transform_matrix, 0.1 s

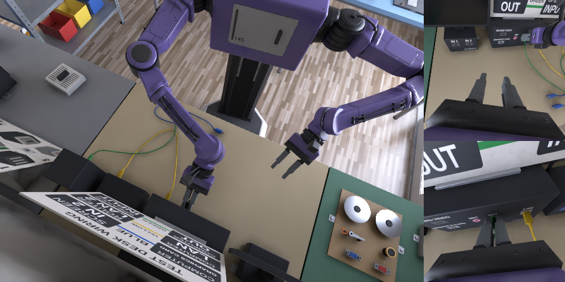R 678 -64 75, 73 -11 -67, -14 -99 0, 10. L 497 190 151, 67 -38 -64, -49 -87 0, 36. Base. Camera 777 -3 869, -39 -6 -92, -29 96 6
right matrix: 0.665 -0.143 0.733 0.678 -0.094 -0.990 -0.108 -0.064 0.741 0.003 -0.671 0.075; gripper: 0.010
left matrix: 0.555 -0.491 0.672 0.497 -0.316 -0.871 -0.375 0.190 0.769 -0.004 -0.639 0.151; gripper: 0.036
base: 0.000 0.000 0.000

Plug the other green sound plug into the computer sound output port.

right matrix: 0.648 -0.142 0.748 0.691 -0.092 -0.990 -0.109 -0.067 0.756 0.002 -0.655 0.075; gripper: 0.000
left matrix: 0.558 -0.491 0.669 0.501 -0.316 -0.871 -0.375 0.190 0.767 -0.002 -0.641 0.149
